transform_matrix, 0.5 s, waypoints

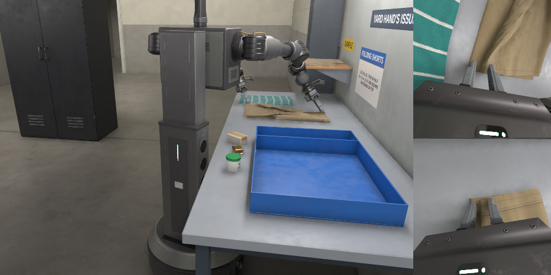R 614 -505 857, -5 -62 -78, -91 -30 29, 26. L 600 -49 856, -17 -50 -85, -89 -30 36, 26. Base. Camera -1389 -789 1359, 83 44 -34, 47 -89 0
right matrix: 0.418 -0.907 -0.049 0.614 -0.725 -0.301 -0.620 -0.505 0.547 0.295 -0.783 0.857; gripper: 0.026
left matrix: 0.430 -0.886 -0.174 0.600 -0.813 -0.296 -0.502 -0.049 0.393 0.357 -0.847 0.856; gripper: 0.026
base: 0.000 0.000 0.000

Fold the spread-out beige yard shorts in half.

right matrix: 0.299 -0.946 0.124 0.646 -0.765 -0.315 -0.562 -0.494 0.570 0.074 -0.818 0.857
left matrix: 0.348 -0.937 0.015 0.630 -0.841 -0.319 -0.438 -0.039 0.415 0.140 -0.899 0.856
